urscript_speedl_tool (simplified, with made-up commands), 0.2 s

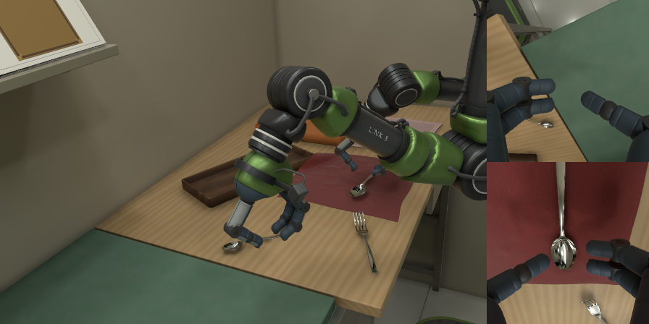R 247 538 1028, -1 100 0, 88 1 -47, 37, tips 0 -27 129, 12 27 130, -12 27 131. L 0 423 606, 0 100 0, -85 0 -53, 26, tips 0 22 130, 12 -21 130, -12 -21 130. Base. Camera 593, -4 42 90, 100 10 0

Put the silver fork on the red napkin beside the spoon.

right: speedl(in_tool([-0.217, 0.046, 0.000, -0.01, 0.00, -0.52]), a=5)
right: rq_move(178)
right: set_thumb([0.000, 0.000, 0.000])
right: set_index([0.000, 0.000, 0.000])
right: set_middle([0.000, 0.000, 0.000])
left: speedl(in_tool([0.000, 0.000, 0.000, 0.00, 0.00, 0.00]), a=5)
left: rq_move(202)
left: set_thumb([0.000, 0.000, 0.000])
left: set_index([0.000, 0.000, 0.000])
left: set_middle([0.000, 0.000, 0.000])
set_base([0.000, 0.000, 0.00])
